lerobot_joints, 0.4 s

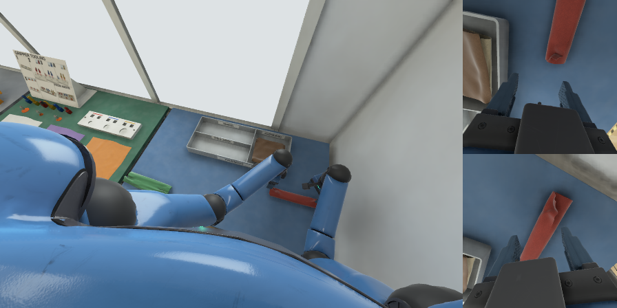R joints 8 4 98 -1 -100 46, 461 -275 97, 3 -2 -100, -81 -59 -2, 68. L joints -37 19 77 -2 -95 -53, 469 -69 96, 4 0 -100, -100 0 -4, 68. Torso joints 808. Base. Camera 95 19 897, 49 15 -86, 29 -96 0
{"right_j1.pos": 8.5, "right_j2.pos": 3.5, "right_j3.pos": 98.2, "right_j4.pos": -0.7, "right_j5.pos": -99.8, "right_j6.pos": 45.6, "right_grip.pos": 72, "left_j1.pos": -36.9, "left_j2.pos": 19.4, "left_j3.pos": 76.9, "left_j4.pos": -1.6, "left_j5.pos": -94.6, "left_j6.pos": -53.0, "left_grip.pos": 72, "t1.pos": 807.5, "forward.pos": 0.0, "left.pos": 0.0, "turn_left.pos": 0.0}

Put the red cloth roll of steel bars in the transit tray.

{"right_j1.pos": 11.0, "right_j2.pos": 3.3, "right_j3.pos": 97.3, "right_j4.pos": -0.7, "right_j5.pos": -99.6, "right_j6.pos": 59.5, "right_grip.pos": 81, "left_j1.pos": -38.9, "left_j2.pos": 20.0, "left_j3.pos": 74.9, "left_j4.pos": -0.9, "left_j5.pos": -93.9, "left_j6.pos": -50.9, "left_grip.pos": 81, "t1.pos": 807.5, "forward.pos": 0.2, "left.pos": -0.2, "turn_left.pos": 0.0}
